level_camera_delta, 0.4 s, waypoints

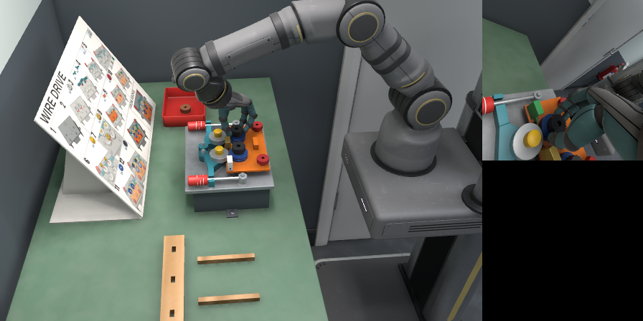R -11 646 850, 0 100 0, 83 0 55, 25, tips 10 20 104, 21 58 105, 5 59 106. Base. Camera 1583, 0 66 76, 100 0 0

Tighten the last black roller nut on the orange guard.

R500500500500427500510t502494500i499504500m500504500 B500500500
